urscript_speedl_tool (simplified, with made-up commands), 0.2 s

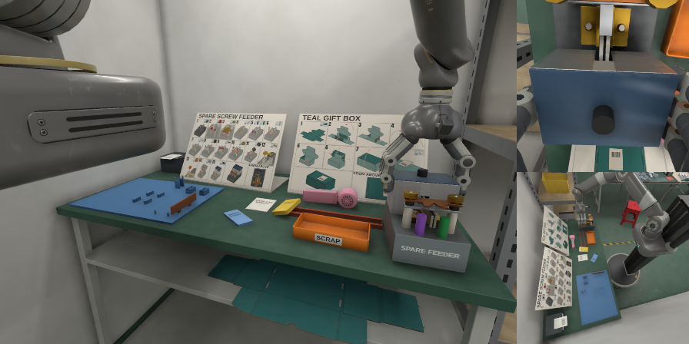R 371 196 582, 0 100 0, -94 0 34, 123, tips 0 -75 176, 30 71 178, 0 71 178, -30 71 178. Base. Camera 1130, 0 27 96, 100 1 0

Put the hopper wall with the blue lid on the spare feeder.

speedl(in_tool([0.000, 0.000, 0.000, 0.00, 0.00, 0.00]), a=5)
rq_move(32)
set_thumb([0.000, -0.029, 0.000])
set_index([0.000, 0.032, 0.001])
set_middle([0.000, 0.028, 0.001])
set_ring([0.000, 0.028, 0.001])
set_base([0.000, 0.000, 0.00])
